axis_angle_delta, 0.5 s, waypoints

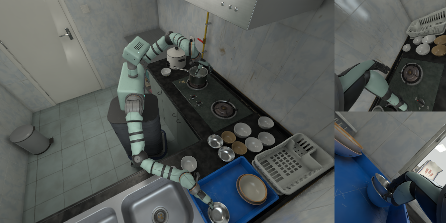R 464 -754 61, 38 -39 -84, 51 -67 54, 0, tips 13 34 103, 19 45 105, 4 47 105. L 530 -25 403, 0 0 -100, -100 0 0, 81, tips 13 10 103, 18 -89 104, 3 -90 105. Base. Camera 270 -892 1061, 0 64 -77, 100 -5 -5

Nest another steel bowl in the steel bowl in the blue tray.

right position: 0.0 0.4 0.8; gripper: 3.6; thumb: 0.0 -2.3 0.0; index: 0.0 1.5 0.0; middle: -0.1 1.3 0.0
left position: 0.0 0.0 0.0; rotation: -0.07 1.00 0.06 0.3
base: 0.0 0.0 -0.1
